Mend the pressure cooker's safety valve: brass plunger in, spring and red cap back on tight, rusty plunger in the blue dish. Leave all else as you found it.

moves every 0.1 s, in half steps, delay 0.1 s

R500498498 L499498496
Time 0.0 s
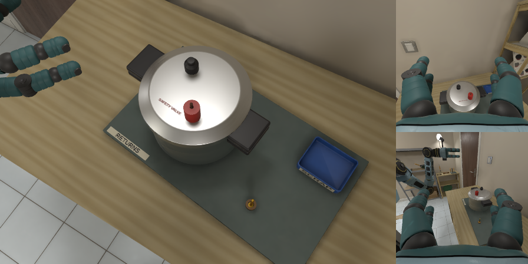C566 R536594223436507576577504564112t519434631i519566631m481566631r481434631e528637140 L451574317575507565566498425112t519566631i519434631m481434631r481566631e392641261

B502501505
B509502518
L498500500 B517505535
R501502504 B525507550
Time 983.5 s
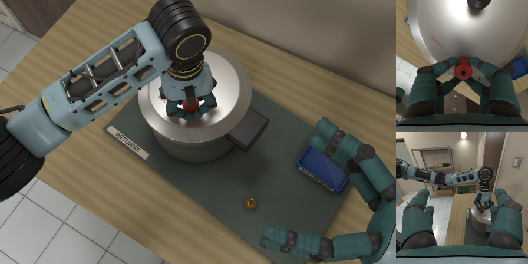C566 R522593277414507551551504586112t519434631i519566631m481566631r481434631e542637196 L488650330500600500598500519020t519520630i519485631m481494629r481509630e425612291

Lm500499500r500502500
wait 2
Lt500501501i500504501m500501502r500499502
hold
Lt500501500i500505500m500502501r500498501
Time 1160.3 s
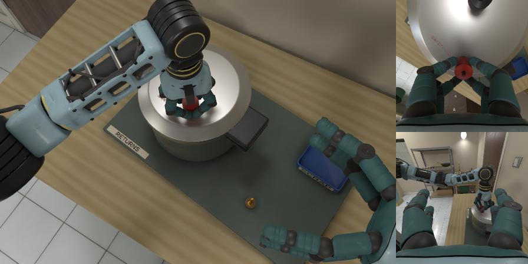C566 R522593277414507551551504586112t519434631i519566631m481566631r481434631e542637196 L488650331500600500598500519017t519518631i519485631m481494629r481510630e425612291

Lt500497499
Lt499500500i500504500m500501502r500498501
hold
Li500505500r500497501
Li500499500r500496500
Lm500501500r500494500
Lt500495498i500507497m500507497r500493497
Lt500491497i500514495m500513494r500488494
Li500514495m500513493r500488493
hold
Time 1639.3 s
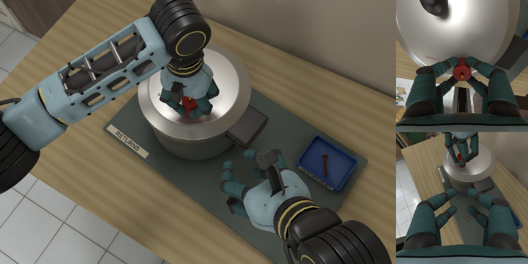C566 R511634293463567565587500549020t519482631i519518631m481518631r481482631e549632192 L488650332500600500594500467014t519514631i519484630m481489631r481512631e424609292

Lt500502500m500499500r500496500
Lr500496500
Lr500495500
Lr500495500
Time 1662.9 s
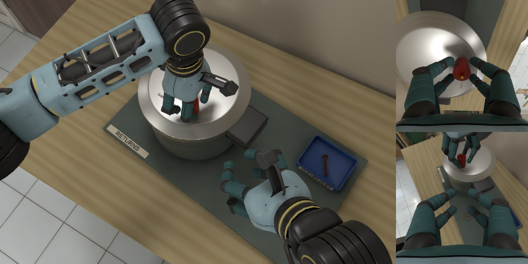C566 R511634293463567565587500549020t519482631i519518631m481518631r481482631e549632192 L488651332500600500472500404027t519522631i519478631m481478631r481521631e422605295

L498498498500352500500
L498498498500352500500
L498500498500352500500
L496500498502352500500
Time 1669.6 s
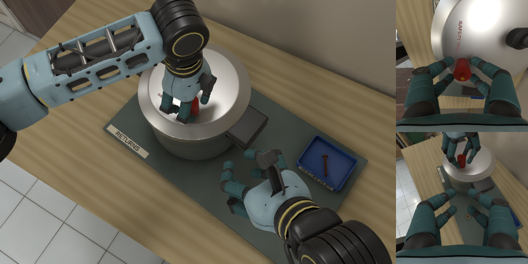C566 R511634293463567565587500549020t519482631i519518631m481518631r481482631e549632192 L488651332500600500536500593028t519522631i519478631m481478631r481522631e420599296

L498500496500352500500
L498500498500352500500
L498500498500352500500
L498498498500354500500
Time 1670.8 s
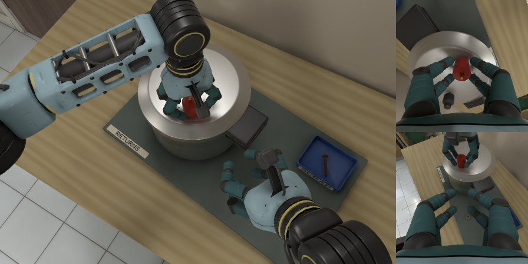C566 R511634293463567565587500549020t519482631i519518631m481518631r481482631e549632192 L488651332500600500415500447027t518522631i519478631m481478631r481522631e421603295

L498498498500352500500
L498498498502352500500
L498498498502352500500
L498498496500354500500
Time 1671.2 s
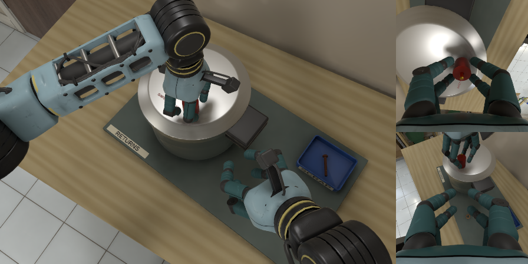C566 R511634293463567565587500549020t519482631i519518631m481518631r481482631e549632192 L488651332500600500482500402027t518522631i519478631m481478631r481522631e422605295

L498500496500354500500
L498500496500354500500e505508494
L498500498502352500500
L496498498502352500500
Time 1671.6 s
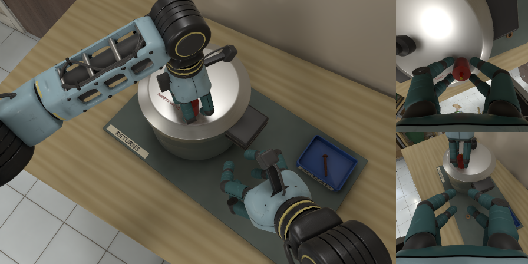C566 R511634293463567565587500549020t519482631i519518631m481518631r481482631e549632192 L488651332500600500560500420027t518522631i519478631m481478631r481522631e423607294

L498498498502352500500
L498498498500352500500
L498500498500360500500
L498500498500400500500
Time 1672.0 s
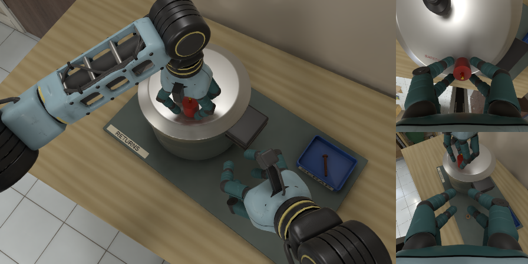C566 R511634293463567565587500549020t519482631i519518631m481518631r481482631e549632192 L488651332500600500600500490027t518522631i519478631m481478631r481522631e424609292

L498500498500444500500
hold
L498498496t500496500i500505500m500505500r500495500
hold
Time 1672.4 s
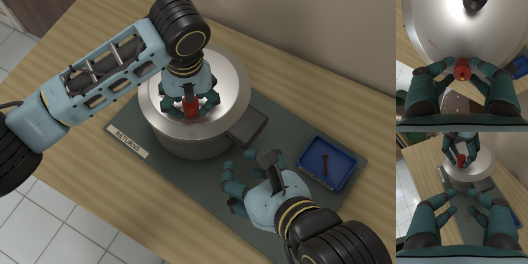C566 R511634293463567565587500549020t519482631i519518631m481518631r481482631e549632192 L488651332500600500599500515025t518521631i519479631m481479631r481521631e424610292

Lt500496500i500505500r500495500
Lt500496500i500505500m500505500r500495500
Lt500496500i500505500m500505500r500495500
Lt500496500i500505500r500495500
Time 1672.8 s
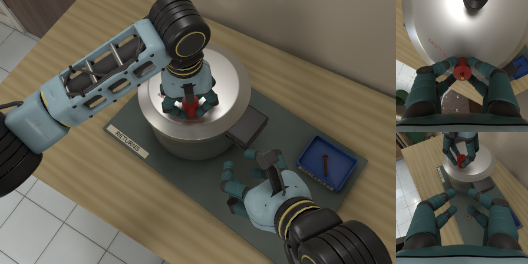C566 R511634293463567565587500549020t519482631i519518631m481518631r481482631e549632192 L488651332500600500599500515014t518516631i519485631m481485631r481514631e424610292

Lt500501500i500505500m500505500r500495500
Li500500499m500505500r500495500
Li500499500m500505500r500501500
Lm500505500r500501500
Lm500506500
Lt500499500i500502499m500502499r500497499
Lt500494498i500510496m500509495r500489496
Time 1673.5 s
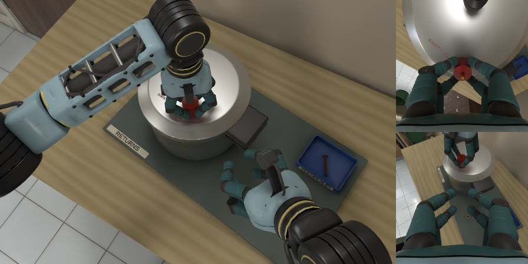C566 R511634293463567565587500549020t519482631i519518631m481518631r481482631e549632192 L488651332500600500599500515014t518517631i519486631m481491632r481513632e424610292

Lt500489496i500517493m500516491r500482492
Lt500487494i500520490m500521488r500479489
Lt500493497i500513494m500513493r500486493
Li500513494m500513493
Lt500494498
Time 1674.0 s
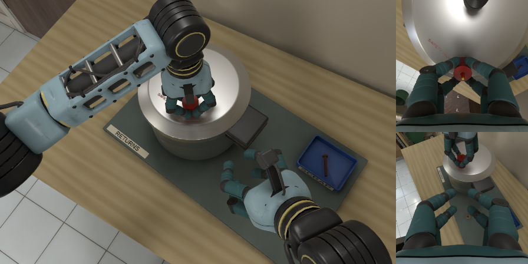C566 R511634293463567565587500549020t519482631i519518631m481518631r481482631e549632192 L488651332500600500599500515007t519513629i519490630m481494630r481509630e424610292

Lt499495498i500512495m500512494r500487494
Lt499494498i500513494m500513493r500486493
Lt499492497i500515493m500515492r500484492
L498496500500524500500t500494498i500513494m500513493r500486493
L498496500500566500500t500492497i500515493m500515492r500484492e497484506
L498496500502606500500t500491497i500517492m500517491r500482491
L498498500500630500500t499491496i500518491m500518490r500481490
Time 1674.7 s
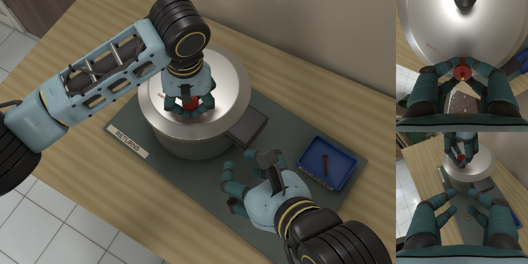C566 R511634293463567565587500549020t519482631i519518631m481518631r481482631e549632192 L488651332500600500599500487006t519512629i519490630m481494630r481509630e424609293

L498498498500640500500
L500496498500644500500
L500496498500644498500
L500496498500644498500
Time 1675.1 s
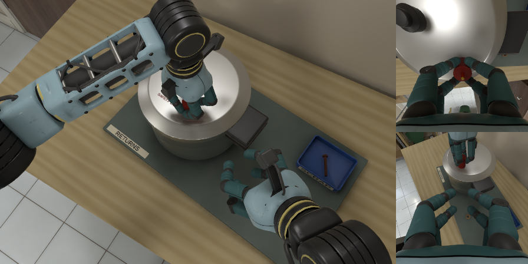C566 R511634293463567565587500549020t519482631i519518631m481518631r481482631e549632192 L488651333500600500560500420005t519511629i519490630m481494630r481509630e423607294

L500496496500644500500e497482506
L500496496500644500500
L498496496500644500500
L498496496500644500500
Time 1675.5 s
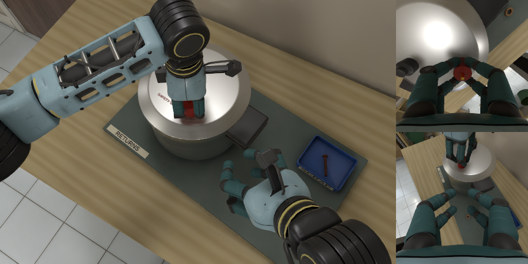C566 R511634293463567565587500549020t519482631i519518631m481518631r481482631e549632192 L488651333500600500483500401005t519511629i519490630m481494630r481509630e422605295

L498496496500644500500
L499496494500644500500
L499496494500642500500
L497496494500642502500e504482504
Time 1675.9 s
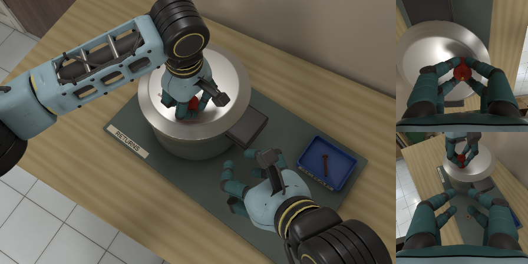C566 R511634293463567565587500549020t519482631i519518631m481518631r481482631e549632192 L488651333500600500417501444005t519511629i519490630m481494630r481509630e421604295

L497496494500642502500
L496496496500644502500
L496496496500644500500
L496496496500644500500
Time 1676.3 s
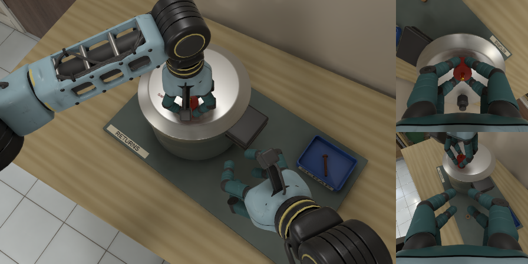C566 R511634293463567565587500549020t519482631i519518631m481518631r481482631e549632192 L489651333500600500402500521005t519511629i519490630m481494630r481509630e421602296

L494496495500644500500
L494496495500642502500
L494496497500642502500
L494496497500642500500e504484502
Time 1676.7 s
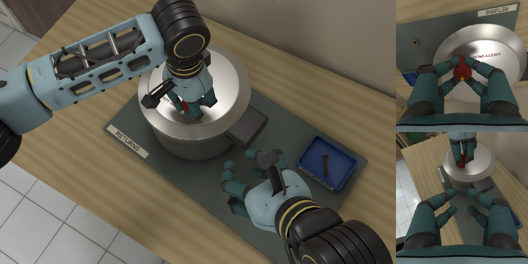C566 R511634293463567565587500549020t519482631i519518631m481518631r481482631e549632192 L489651332500600500448500585005t519511629i519490630m481494630r481509630e420601296

L494496497500636500500
L494496497502624500500
L494496499502610500500
L494496499500602500500
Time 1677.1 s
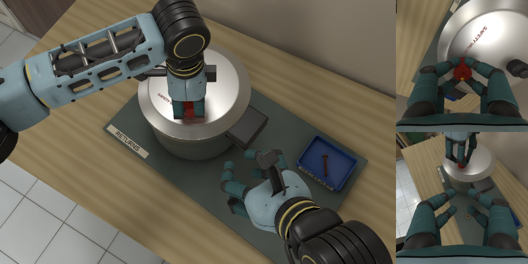C566 R511634293463567565587500549020t519482631i519518631m481518631r481482631e549632192 L489651332500600500517500599005t519511629i519490630m481494630r481509630e420599297

L496496500500600500500
L496496500500600500500
L496496500502582500500
L496496500502552500500
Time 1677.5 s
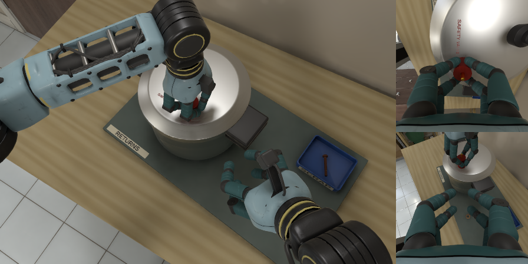C566 R511634293463567565587500549020t519482631i519518631m481518631r481482631e549632192 L488651332500600499566500575005t519511629i519490630m481494630r481509630e420599297

hold
hold
hold
hold
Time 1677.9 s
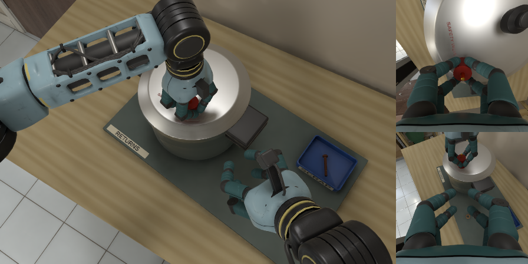C566 R511634293463567565587500549020t519482631i519518631m481518631r481482631e549632192 L488651332500600500574500568005t519511629i519490630m481494630r481509630e420599297

L496496500500502500500
L496496500500504500500
L496496500500506500500t499496498i500511494m500510494r500489494
Lt499504501i500499499m500496499r500502499
Lt499509502i500490501m500486501r500511501
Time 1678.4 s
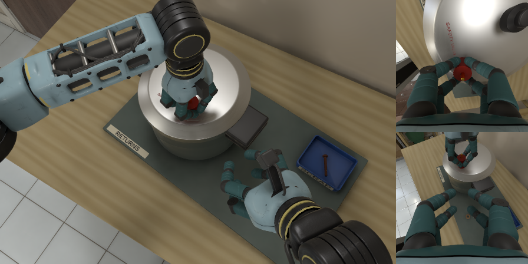C566 R511634293463567565587500549020t519482631i519518631m481518631r481482631e549632192 L488651332500600500576500565006t519512629i519490630m481493630r481509630e420599297

L498496500500494500500t500509502i500489501m500485501r500512501
L498498500500460500500t500508501i500489501m500485501r500512501
L498500498500420500500t500503500i500495500m500493500r500506500
L498500498500388500500m500499500r500502500e502500498
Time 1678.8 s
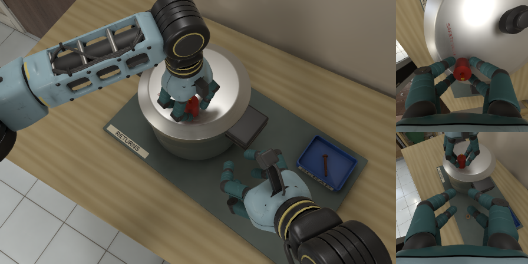C566 R511634293463567565587500549020t519482631i519518631m481518631r481482631e549632192 L488651332500600500568500573027t519522631i519479631m481478631r481521631e420599296

L498500496500374500500t500499500r500499500
L498498498500368500500i500501500
L498498498500368500500
L498498498500368500500
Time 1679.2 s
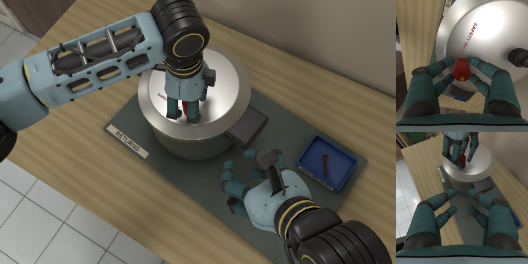C566 R511634293463567565587500549020t519482631i519518631m481518631r481482631e549632192 L488651333500600500505500600027t519521631i519478631m481478631r481522631e420599296

L498500498500368500500
L498498498500368500500
L498498496500368500500e506506497
L498498496500368500500
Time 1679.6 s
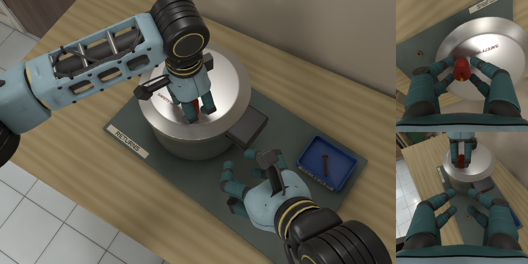C566 R511634293463567565587500549020t519482631i519518631m481518631r481482631e549632192 L488651333500600500436500577026t519521631i519479631m481478631r481521631e421601296

L498500496500366500500
L498500498500366500500
L498498498500374500500e506500499
L498498498500410500500
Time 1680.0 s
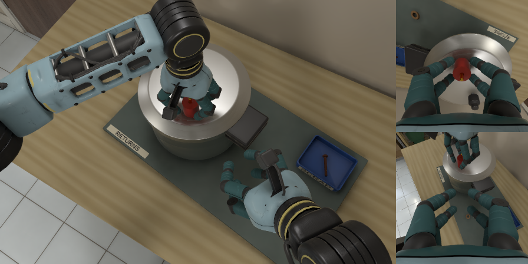C566 R511634293463567565587500549020t519482631i519518631m481518631r481482631e549632192 L488651332500600500401500513026t519521631i519479631m481478631r481521631e421602296

L498498498500450500500
hold
Lt500495500i500504500m500504500r500495500
hold
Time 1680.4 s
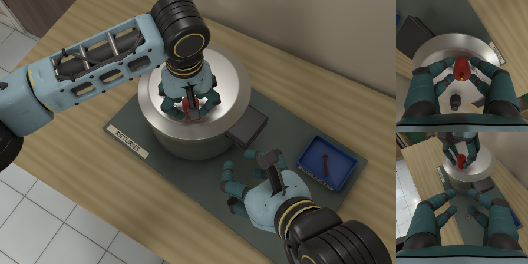C566 R511634293463567565587500549020t519482631i519518631m481518631r481482631e549632192 L488651332500600500402500482026t519521631i519479631m481479631r481521631e421602296

Lt500495500i500504500m500504500r500495500
Lt500495500i500504500m500504500r500495500
Lt500495500i500504500m500504500r500495500
Lt500495500i500504500m500504500r500495500
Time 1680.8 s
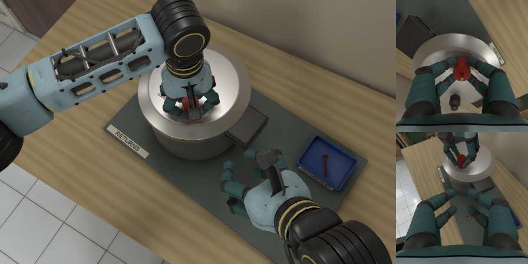C566 R511634293463567565587500549020t519482631i519518631m481518631r481482631e549632192 L488651332500600500402500482014t519514631i519484631m481484631r481515631e421602296

Lt500495500i500504500m500504500r500495500
Lt500495500i500504500m500504500r500500499
Lt500495500i500499500m500499500r500501500
Lt500494500
Lt500496498i500505498m500506498r500494498
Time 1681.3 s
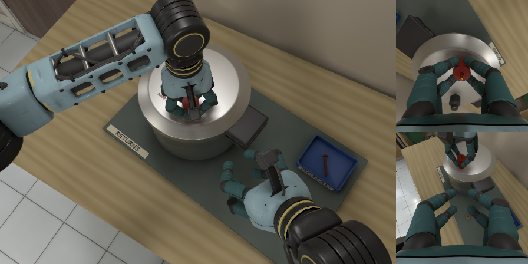C566 R511634293463567565587500549020t519482631i519518631m481518631r481482631e549632192 L488651332500600500402500482006t519509632i519486631m481485631r481513631e421602296

Lt500492495i500513495m500514495r500486495
Lt500487492i500520491m500521490r500479490
Lt499489494i500517492m500518492r500483492
L498498498t499492496i500512495m500513494r500487494
hold
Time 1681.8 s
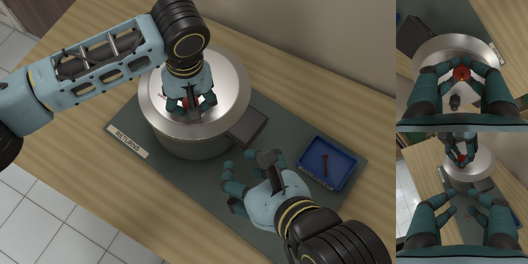C566 R511634293463567565587500549020t519482631i519518631m481518631r481482631e549632192 L488651332500600500402500482000t519507630i519490630m481489630r481510630e421602296

hold
L498498498500530500500
L498498498500562500500
L498498498500586500500
L498498498500596500500i500513494m500513494r500486493
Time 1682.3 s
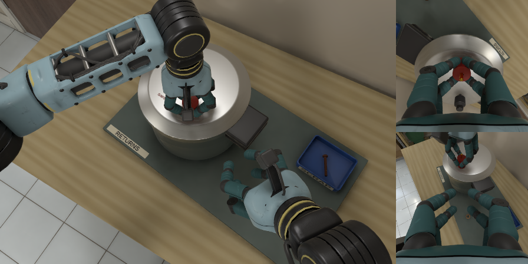C566 R511634293463567565587500549020t519482631i519518631m481518631r481482631e549632192 L488651332500600500400500508000t519507630i519490630m481489630r481510630e421602296

L498498498500598500500t499490495i500515493m500515493r500484492
L498498498500594500500t499489495i500517492m500517492r500482491
L498498498500568500500t499491496i500515493m500515493r500484492
Lt499493497i500512495m500512495r500487494
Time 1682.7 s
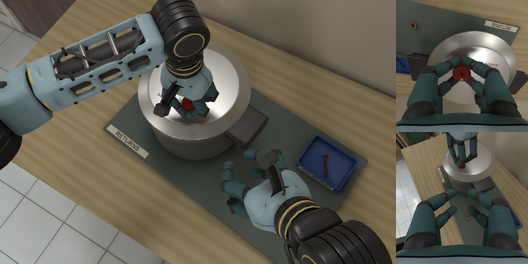C566 R511634293463567565587500549020t519482631i519518631m481518631r481482631e549632192 L488651333500600500417500556000t520506630i519490630m481490630r481510630e421601296

Lt499492496i500514493m500513494r500485493
Lt499491496i500517492m500515493r500483492
Lt498490495i500519491m500517492r500481491
hold
L498496496500518500500
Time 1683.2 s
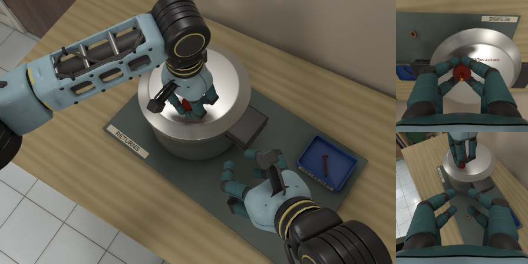C566 R511634293463567565587500549020t519482631i519518631m481518631r481482631e549632192 L488651333500600500420500561000t520505629i519490630m481491630r481510630e421601296

L498496498500548500500
L498498498500574500500
L496498498500590498500
L496496498500580498500
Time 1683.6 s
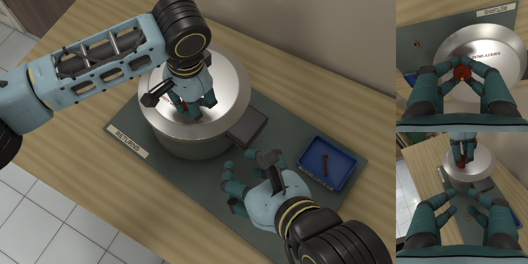C566 R511634293463567565587500549020t519482631i519518631m481518631r481482631e549632192 L489652332500600500444500583000t521504629i519489630m481495629r481508630e421601296

L496496498502552500500t498490495i500520490m500514492r500481490
L494496497502526500500
L494494497
hold
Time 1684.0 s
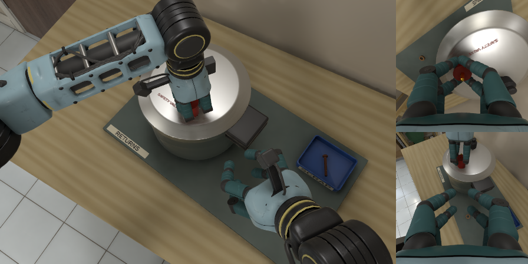C566 R511634293463567565587500549020t519482631i519518631m481518631r481482631e549632192 L489652332501600500464500593000t522500627i519489630m481497628r481508630e420601296

hold
L494494497500534502500
L494494497500562502500e506490499
L494494497500562502500
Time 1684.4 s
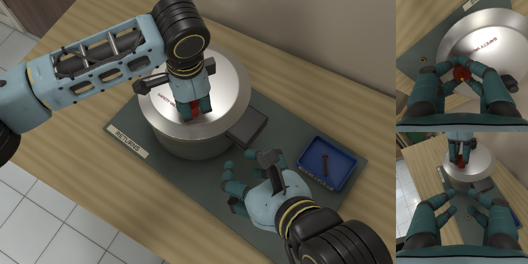C566 R511634293463567565587500549020t519482631i519518631m481518631r481482631e549632192 L489652332500600500477500597000t523498627i519489630m481499627r481509630e420600296

hold
hold
hold
hold
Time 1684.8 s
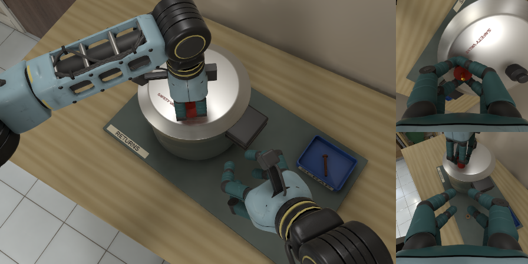C566 R511634293463567565587500549020t519482631i519518631m481518631r481482631e549632192 L489652332500600500493500600000t522497626i519488631m481500627r481507630e421600296

Lt497497499i500523489m500509495r500481490
Lt498499500i500520491m500507496r500484492
Lt499508503i500510496m500496501r500495497
Lt498519505i500497499m500485504r500508500
Lt498522505i500492500m500480504r500513501
Lt498525506i500491500m500479504r500513501
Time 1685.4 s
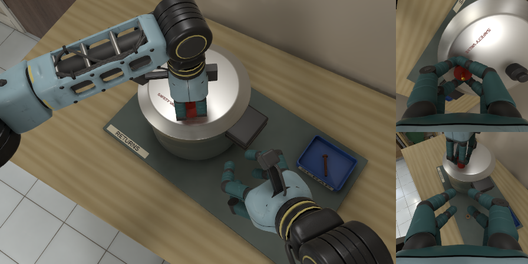C566 R511634293463567565587500549020t519482631i519518631m481518631r481482631e549632192 L489651332499600500493500600000t521500626i519487631m481495628r481511630e421600296

Lt498525505i500494500m500485502r500510500
Lt498522504i500498500m500495501r500507500
Lt498504501m500500501r500501500
L498490496t499495500m500502500r500498500
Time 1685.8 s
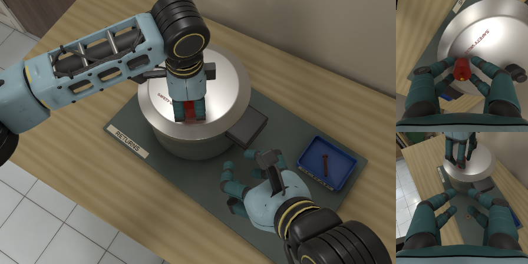C566 R511634294463567564587500549020t519482631i519518631m481518631r481482631e549632192 L488652333500600500494500600031t519528632i519480631m481478631r481523631e421599296

L497474494t500492499r500497500
L497454494
L498434498
L492426501505498494500
